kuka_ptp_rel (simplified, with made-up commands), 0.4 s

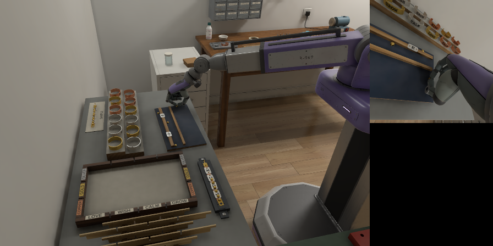R joints 24 78 110 9 -42 -15, 689 -249 11, 0 0 -100, 97 -25 0, 0, tips 18 38 104, 20 55 103, 7 34 80, -8 30 73, -17 31 64. Torso joints 683. Base. Camera 808 822 652, -12 -82 -56, -99 15 -1

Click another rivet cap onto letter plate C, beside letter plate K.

PTP_REL {A1 0.07, A2 0.82, A3 -1.1, A4 -0.09, A5 -0.82, A6 0.10}
